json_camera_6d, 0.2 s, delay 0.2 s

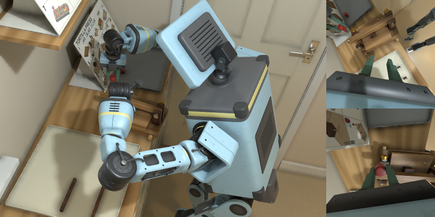R -229 -143 1837, -10 70 71, 99 8 6, 30. L -149 4 1587, 0 30 95, 53 81 -26, 36. Base. Camera 1380, 10 -70 -71
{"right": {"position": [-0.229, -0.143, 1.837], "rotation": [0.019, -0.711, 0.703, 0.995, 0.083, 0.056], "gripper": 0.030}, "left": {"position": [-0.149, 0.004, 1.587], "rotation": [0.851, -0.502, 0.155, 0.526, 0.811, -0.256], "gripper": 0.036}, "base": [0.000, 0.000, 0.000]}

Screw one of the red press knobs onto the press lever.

{"right": {"position": [-0.259, -0.104, 1.794], "rotation": [0.312, -0.651, 0.692, 0.945, 0.291, -0.152], "gripper": 0.001}, "left": {"position": [-0.149, 0.004, 1.586], "rotation": [0.851, -0.502, 0.154, 0.525, 0.812, -0.255], "gripper": 0.036}, "base": [0.000, 0.000, 0.000]}
